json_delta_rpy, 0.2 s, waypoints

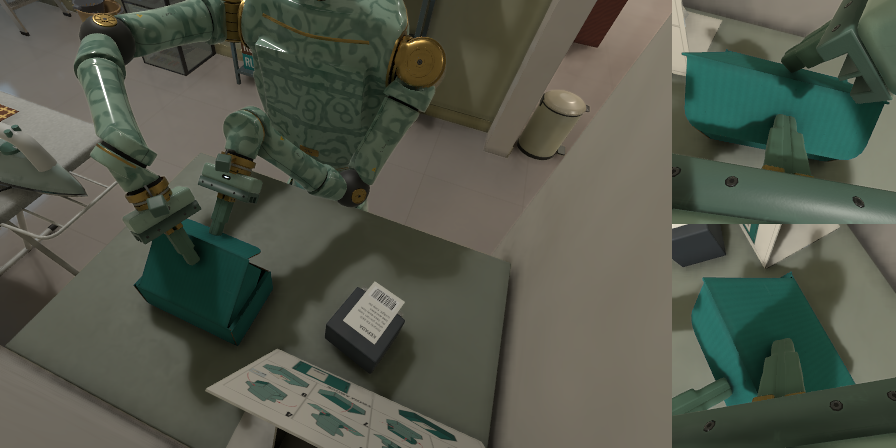R 636 -15 948, 19 49 -85, 95 -30 5, 0. L 556 -16 938, 75 1 -66, 1 -100 -1, 0. Base. Camera 879 341 1532, -58 -19 -79, -39 92 6

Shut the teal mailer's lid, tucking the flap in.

{"right": {"position": {"x": 0.3, "y": 0.0, "z": 0.1}}, "left": {"position": {"x": 12.7, "y": 1.0, "z": -16.6}, "rotation": {"roll": -0.1, "pitch": -6.3, "yaw": 0.0}}, "base": {"forward": 0.2, "left": 0.1, "turn_left": 0.0}}
